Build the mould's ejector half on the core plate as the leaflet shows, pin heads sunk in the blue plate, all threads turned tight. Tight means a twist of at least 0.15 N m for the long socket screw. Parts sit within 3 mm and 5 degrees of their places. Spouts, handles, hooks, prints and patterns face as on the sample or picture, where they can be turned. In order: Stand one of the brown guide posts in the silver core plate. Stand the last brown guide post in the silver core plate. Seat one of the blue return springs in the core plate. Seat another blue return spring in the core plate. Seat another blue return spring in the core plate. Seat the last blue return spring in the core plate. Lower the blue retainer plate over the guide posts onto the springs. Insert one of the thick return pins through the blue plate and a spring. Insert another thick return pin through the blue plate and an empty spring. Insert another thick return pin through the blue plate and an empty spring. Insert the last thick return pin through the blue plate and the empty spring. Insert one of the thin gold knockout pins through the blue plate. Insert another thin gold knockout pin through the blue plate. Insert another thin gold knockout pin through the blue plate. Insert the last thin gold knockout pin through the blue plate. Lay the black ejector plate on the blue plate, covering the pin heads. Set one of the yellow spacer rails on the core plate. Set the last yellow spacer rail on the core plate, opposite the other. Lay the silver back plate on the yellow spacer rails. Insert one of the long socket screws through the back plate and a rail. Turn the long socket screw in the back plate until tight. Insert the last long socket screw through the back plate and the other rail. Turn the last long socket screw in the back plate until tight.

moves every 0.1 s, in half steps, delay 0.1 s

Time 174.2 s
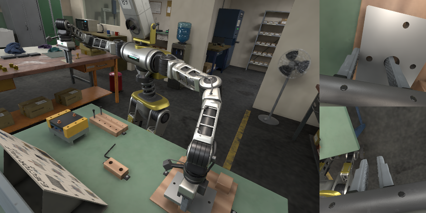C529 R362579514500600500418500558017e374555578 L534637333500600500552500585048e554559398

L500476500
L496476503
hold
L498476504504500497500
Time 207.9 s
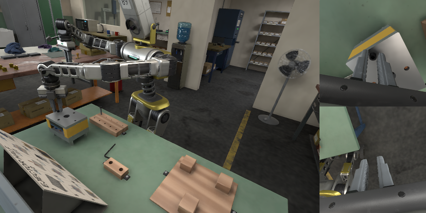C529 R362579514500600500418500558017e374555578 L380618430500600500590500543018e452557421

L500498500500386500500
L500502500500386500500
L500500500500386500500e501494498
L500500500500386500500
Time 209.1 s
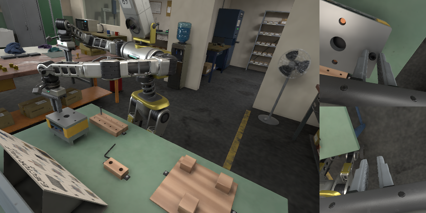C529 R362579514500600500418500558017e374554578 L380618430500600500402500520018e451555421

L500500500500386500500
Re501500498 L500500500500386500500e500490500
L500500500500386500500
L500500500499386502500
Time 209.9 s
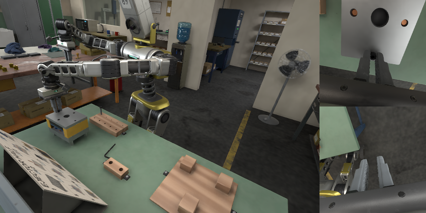C529 R362579514500600500418500558017e374555578 L380618430500600500432500426011e452554421

L500502500500614500500e500502500
L500502500500614500500
L500502500500614500500
L500502500500614500500
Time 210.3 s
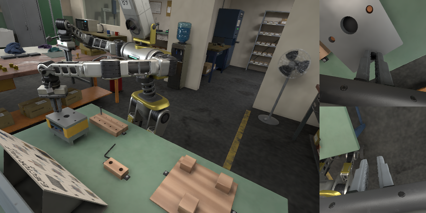C529 R362579514500600500418500558017e374555578 L380618430500600500400500501011e452555421

L500502500500608500500e496500503
L500500500500568500500
L500500500500526500500
hold
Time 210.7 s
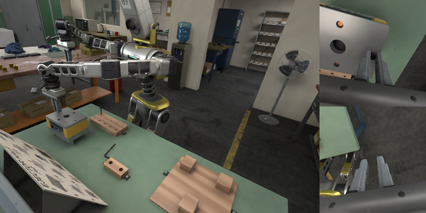C529 R362579514500600500418500558017e374555578 L380618430500600500413500550011e452555421

hold
L500500500500546500500
L500502500500592500500
L500502500500612500500
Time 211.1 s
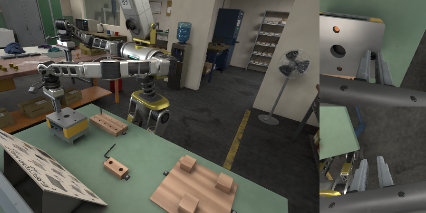C529 R362579514500600500418500558017e374555578 L381618430500600500434500575011e452556421

L500502500500614500500e497502501
L500502500500614500500
L499502502500614500500
L499502502500614500500e498502499
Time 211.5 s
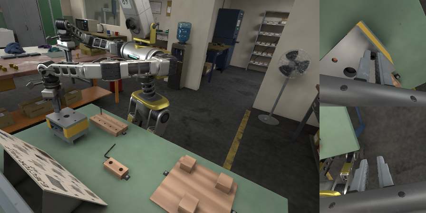C529 R362579514500600500418500558017e374555578 L381618430500600500510500599011e452557421

L499502502500614500500
L499502502500614500500
L499502502500616500500e500500500
L499502502500616500500
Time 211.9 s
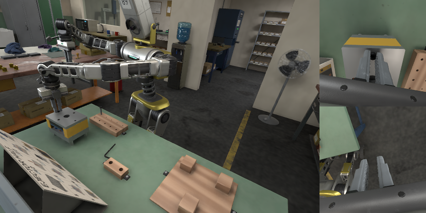C529 R362579514500600500418500558017e374555578 L380618430500600500581500559011e452557421

L499502502500614500500
L499502502500614500500
L499502502500614500500e501498498
L499502502500614500500
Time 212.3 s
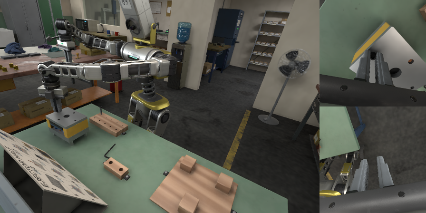C529 R362579514500600500418500558017e374555578 L380618430500600500595500470011e452557421

L499502502500614500500
L499502502500616500500
L499502502500616500500e497498501
L500502500500614500500
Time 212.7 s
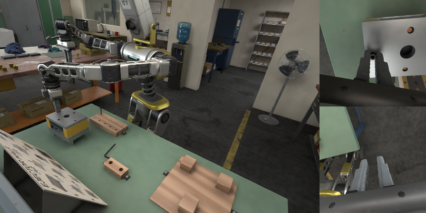C529 R362579514500600500418500558017e374555578 L380618430500600500551500414011e452558421

L500502500500598500510
L500500500500522500507
L500502500500438500500
L500500500500394500500e497494501
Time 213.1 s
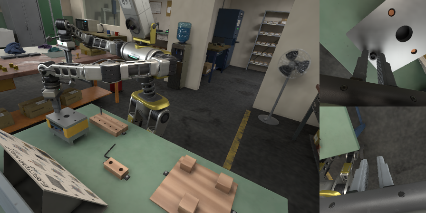C529 R362579514500600500418500558017e374555578 L380618430500600500534500406018e452558421

L500500500500386500500
L500498500500386500500
L500498500500386500500
L500500500500386500500e499496502
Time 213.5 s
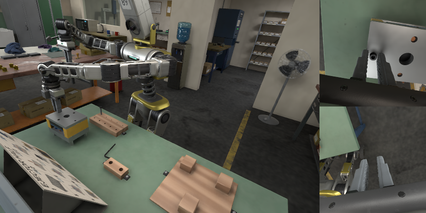C529 R362579514500600500418500558017e373555578 L380618430500600500592500462018e452558421

L500500500500386500500
L500500500500386500500
L500502500500386500500e500498500
L500500500500386500500
